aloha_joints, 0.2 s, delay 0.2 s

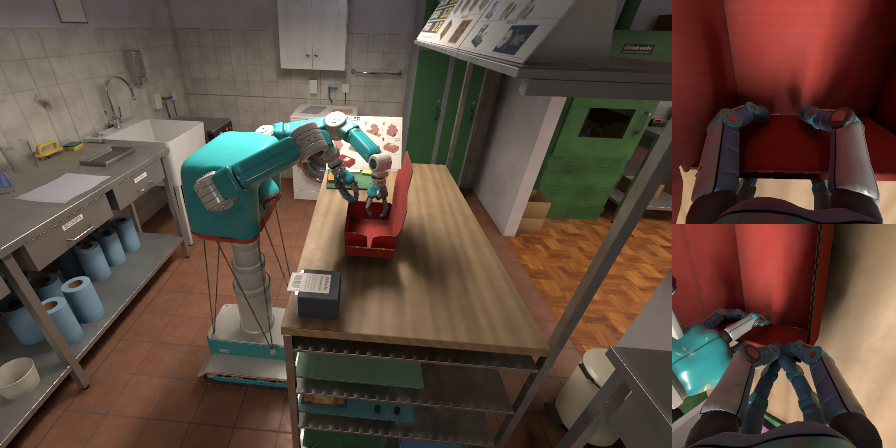R joints 124 13 -100 88 90 -70 -34, 454 72 90, 50 -8 -86, -59 69 -41, 0, tips 0 -9 123, 9 0 124, 0 0 119, -9 0 125. L joints 104 31 -101 69 -64 69 -82, 547 77 31, 1 -7 -100, -70 -72 4, 46, tips 0 31 123, 30 0 123, 0 -29 122, -29 0 123. Torso joints 374. Base. Camera 479 -1111 688, -7 85 -52, 100 10 3
[1.818, 0.538, -1.764, 1.206, -1.121, 1.199, -1.430, 0.36, 0.000, 0.031, 0.123, 0.030, 0.000, 0.123, 0.000, -0.029, 0.122, -0.029, 0.000, 0.123, 2.162, 0.219, -1.744, 1.543, 1.576, -1.230, -0.586, 0.00, 0.000, -0.009, 0.123, 0.009, 0.000, 0.124, 0.000, 0.000, 0.119, -0.009, 0.000, 0.125, 0.374, 0.000, 0.000, 0.000]

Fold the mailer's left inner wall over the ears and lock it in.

[1.862, 0.556, -1.729, 1.185, -1.087, 1.268, -1.448, 0.33, 0.000, 0.027, 0.123, 0.028, 0.000, 0.123, 0.000, -0.028, 0.123, -0.028, 0.000, 0.123, 2.141, 0.205, -1.757, 1.528, 1.574, -1.219, -0.592, 0.00, 0.000, -0.006, 0.122, -0.001, 0.000, 0.120, 0.000, 0.003, 0.121, 0.001, 0.000, 0.120, 0.374, 0.000, 0.000, 0.000]
